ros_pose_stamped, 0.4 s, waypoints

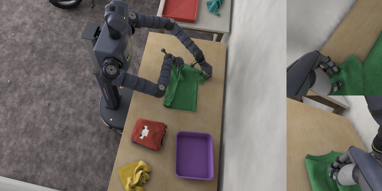R 450 182 843, 0 0 -100, 70 71 0, 0, tips 15 42 124, 21 52 126, 4 50 125, -13 51 122, -27 53 109. L 686 165 796, 4 -2 -100, -91 42 -5, 23, tips 15 -29 123, 21 -66 125, 4 -67 125, -13 -63 122, -28 -65 109. Base. Camera 469 -887 2382, -13 43 -89, 97 24 -2
right_pose: {position: {x: 0.4503, y: 0.1815, z: 0.8428}, orientation: {x: 0.379, y: 0.925, z: 0.000, w: 0.001}}
right_gripper: {position: 0.0000}
right_thumb: {thumb_x: 0.0146, thumb_y: 0.0420, thumb_z: 0.1241}
right_index: {index_x: 0.0214, index_y: 0.0516, index_z: 0.1259}
right_middle: {middle_x: 0.0040, middle_y: 0.0498, middle_z: 0.1254}
right_ring: {ring_x: -0.0129, ring_y: 0.0506, ring_z: 0.1219}
right_little: {little_x: -0.0272, little_y: 0.0530, little_z: 0.1091}
left_pose: {position: {x: 0.6856, y: 0.1645, z: 0.7956}, orientation: {x: -0.539, y: 0.842, z: -0.019, w: 0.013}}
left_gripper: {position: 0.0226}
left_thumb: {thumb_x: 0.0149, thumb_y: -0.0292, thumb_z: 0.1231}
left_index: {index_x: 0.0209, index_y: -0.0663, index_z: 0.1248}
left_middle: {middle_x: 0.0040, middle_y: -0.0674, middle_z: 0.1250}
left_ring: {ring_x: -0.0127, ring_y: -0.0630, ring_z: 0.1217}
left_little: {little_x: -0.0277, little_y: -0.0648, little_z: 0.1095}
base: {forward: 0.0000, left: 0.0000, turn_left: 0.000}

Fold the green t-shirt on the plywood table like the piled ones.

right_pose: {position: {x: 0.4511, y: 0.1816, z: 0.8424}, orientation: {x: 0.379, y: 0.925, z: 0.000, w: 0.000}}
right_thumb: {thumb_x: 0.0153, thumb_y: 0.0458, thumb_z: 0.1230}
right_index: {index_x: 0.0214, index_y: 0.0496, index_z: 0.1249}
right_middle: {middle_x: 0.0042, middle_y: 0.0487, middle_z: 0.1246}
right_little: {little_x: -0.0271, little_y: 0.0530, little_z: 0.1091}
left_pose: {position: {x: 0.6836, y: 0.1652, z: 0.7897}, orientation: {x: -0.540, y: 0.842, z: -0.018, w: 0.012}}
left_gripper: {position: 0.0000}
left_thumb: {thumb_x: 0.0178, thumb_y: -0.0576, thumb_z: 0.1126}
left_index: {index_x: 0.0199, index_y: -0.0501, index_z: 0.1198}
left_middle: {middle_x: 0.0040, middle_y: -0.0585, middle_z: 0.1220}
left_ring: {ring_x: -0.0127, ring_y: -0.0624, ring_z: 0.1217}
left_little: {little_x: -0.0277, little_y: -0.0637, little_z: 0.1095}
